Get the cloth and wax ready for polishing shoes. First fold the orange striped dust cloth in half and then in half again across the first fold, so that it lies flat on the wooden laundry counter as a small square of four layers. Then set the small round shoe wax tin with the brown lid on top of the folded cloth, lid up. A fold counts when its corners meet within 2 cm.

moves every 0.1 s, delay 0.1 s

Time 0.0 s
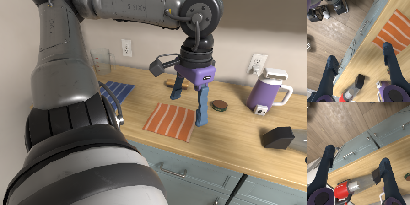C537 R585572285500600500458500591100e603530208 L522567332500600500458500591100e447508360

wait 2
L500500501500499500500
L501500501500497500500
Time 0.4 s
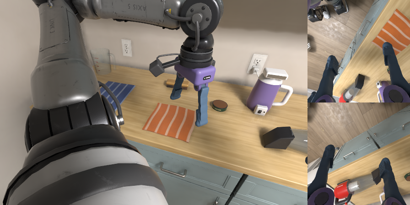C537 R585572285500600500458500591100e603529208 L522567332500600500458500591100e447508360

L501500502500494499500
L502500503500492499500e500505502
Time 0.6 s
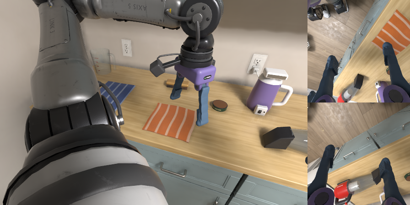C537 R585572285500600500458500591100e603529208 L522567332500600500455500589100e447508360

L502500504500490499500
L503501505500488499500e500504502
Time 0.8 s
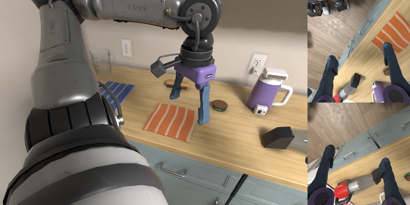C537 R585572285500600500458500591100e603529208 L522567333501600500449501586100e447509361

L503501506500486499500e500505502
L503501506500484499500e500507503
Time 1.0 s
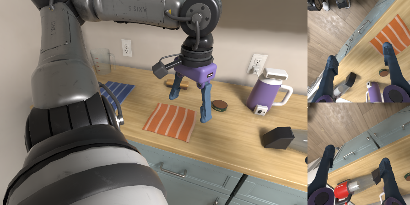C537 R585572285500600500458500591100e603530208 L523567334502600500443501582100e446510361

L504500507500482499500e500507503
L504500508499480498500e498507502
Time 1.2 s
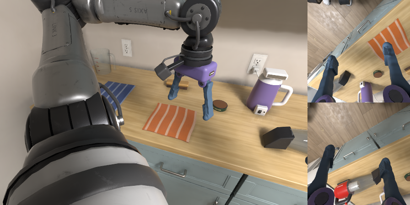C537 R585572285500600500458500591100e603530208 L524567336503600500430502572100e446512362

L504501509499478498500e498509503
L505502510500476498500e500510504
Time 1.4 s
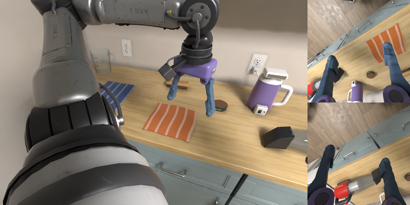C537 R585572285500600500458500591100e603529208 L524567337504600500422503563100e446513362

L505502511499474498500e500509503
L504502512499472498500e500509502
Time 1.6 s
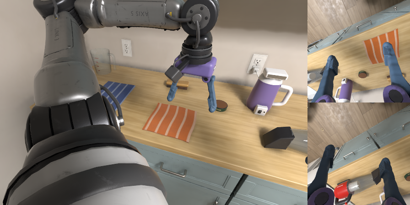C537 R585572285500600500458500591100e603529208 L526567339505600501412504547100e446516363

L504502512499471498500e499511503
L504503513498469498500e499512503
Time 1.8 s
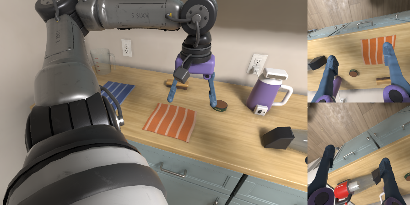C537 R585572285500600500458500591100e603529208 L527568343507600501403506522100e446517363

L504503514498467498500e499512503
L504504515498466498500e499512503
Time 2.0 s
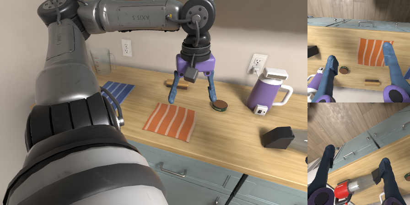C537 R585572285500600500458500591100e603529208 L528569346508600501400508497100e446520364

L503504514497465498500e499514503
L503505515497464498500e499515503
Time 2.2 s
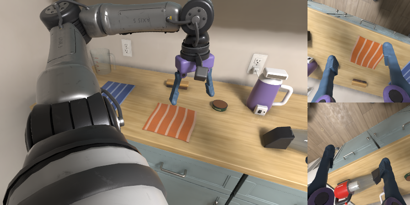C537 R585572285500600500458500591100e603530208 L529570349509600501405509471100e446523365

L503506516497463498500
L502506516497462498500
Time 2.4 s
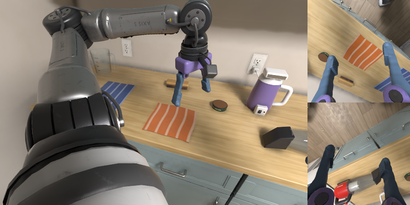C537 R585572285500600500458500591100e603529208 L529571353510599501417509445100e445526365

L501506516497461498500e499516502
L500507516496460498500
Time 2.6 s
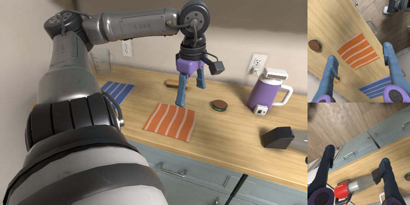C537 R585572285500600500458500591100e603529208 L530572355511599502431509428100e445529366

L500509517496460498500
L499509517496459499500
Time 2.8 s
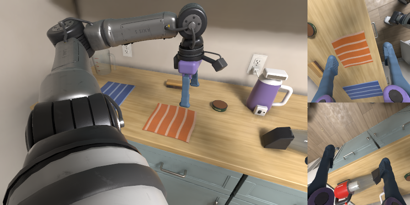C537 R585572285500600500458500591100e603530208 L530574360512599502464507407100e445534366

L499509517496459499500
L498510516495459499500
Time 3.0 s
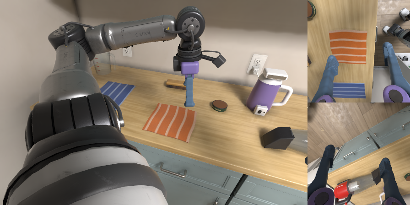C537 R585572285500600500458500591100e603530208 L529576364512599503495503400100e444536366

L497511516495459499500
L497512516496459499500
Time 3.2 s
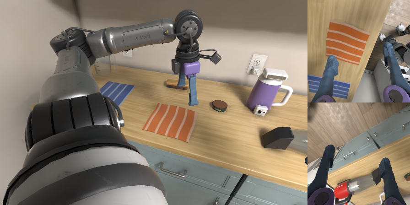C537 R585572285500600500458500591100e603530208 L529579367512599502526499404100e444540366

L496512515496460499500
L495512514496460500500e499513499
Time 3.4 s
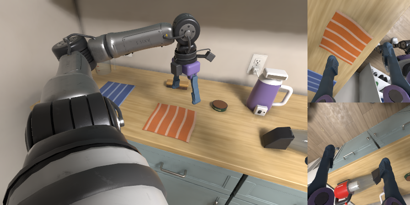C537 R585572285500600500458500591100e603530208 L528581371512599503555496417100e444544366

L494513514496460500500e497508498
L494513513496462500500e499511498
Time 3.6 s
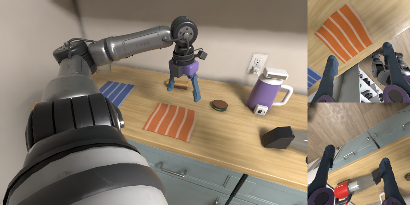C537 R585572285500600500458500591100e603529208 L527583374511599503578493438100e444547366

L494513512496463500500e500513498
L494513512497463501500e499513498
